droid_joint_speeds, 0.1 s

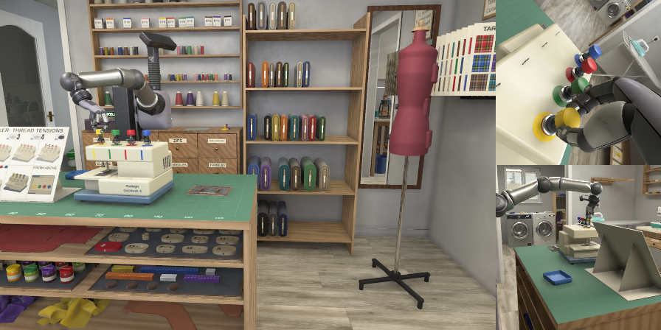R joints 156 60 -120 55 85 -95 -110, 72 -687 261, 1 -1 -100, 98 -20 1, 20, tips 14 23 104, 21 55 106, 5 55 105, -8 36 47. Torso joints 792. Base. Camera 722 -1871 388, -7 98 -21, 100 8 0

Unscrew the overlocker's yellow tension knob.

[0.01, 0.02, 0.00, -0.06, -0.02, -0.04, -0.06, 0.92, 0.002, -0.069, 0.020, 0.010, 0.037, 0.006, 0.000, 0.037, 0.012, 0.000, 0.000, 0.000, 0.000, 0.000, 0.000, 0.00]
